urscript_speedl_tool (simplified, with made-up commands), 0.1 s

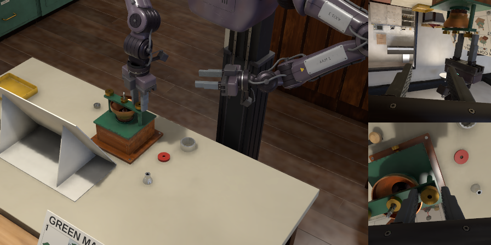R -107 1022 1335, 0 100 0, 65 0 -76, 35. L 82 972 1407, -97 12 21, -21 0 -98, 53. Base. Camera 1200, 2 63 77, 100 -3 0

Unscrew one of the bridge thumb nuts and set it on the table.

right: speedl(in_tool([-0.008, 0.000, -0.002, 0.02, 0.02, 1.98]), a=5)
right: rq_move(174)
left: speedl(in_tool([0.000, 0.000, 0.000, 0.00, 0.00, 0.00]), a=5)
left: rq_move(133)
set_base([0.000, 0.000, 0.00])
